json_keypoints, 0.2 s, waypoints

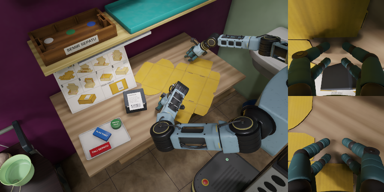R 703 -255 786, 57 24 -79, 39 -92 0, 22, tips 19 -19 131, 19 19 131, -19 19 131, -19 -19 131. L 520 178 784, 40 17 -90, -40 92 0, 22, tips 18 19 131, 19 -19 131, -19 -19 131, -19 19 131. Base. Camera 1 677 1786, 50 -37 -78, -65 -76 -5
{"right": {"points": [635.5, -283.6, 880.8, 695.1, -235.3, 786.1, 711.7, -274.0, 786.2], "thumb": [18.6, -19.0, 131.3], "index": [18.6, 19.3, 131.4], "middle": [-18.6, 19.1, 131.3], "ring": [-18.6, -18.8, 131.2]}, "left": {"points": [471.7, 157.1, 891.4, 511.6, 196.9, 783.5, 528.2, 158.4, 783.5], "thumb": [18.3, 18.9, 131.2], "index": [18.6, -19.1, 131.0], "middle": [-18.6, -19.1, 131.0], "ring": [-18.6, 18.9, 131.1]}, "base": [0.0, 0.0, 0.000]}

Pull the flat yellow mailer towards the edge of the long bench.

{"right": {"points": [620.8, -287.5, 878.7, 681.6, -241.0, 784.0, 697.0, -279.7, 784.1], "index": [18.6, 19.2, 131.6], "middle": [-18.6, 19.2, 131.6], "ring": [-18.6, -19.2, 131.6]}, "left": {"points": [469.4, 157.4, 889.8, 510.2, 196.1, 781.8, 525.7, 157.3, 781.8], "thumb": [18.5, 18.6, 131.3], "index": [18.6, -19.3, 131.1], "middle": [-18.6, -19.3, 131.1], "ring": [-18.6, 19.5, 131.1]}, "base": [-0.1, 0.1, 0.000]}
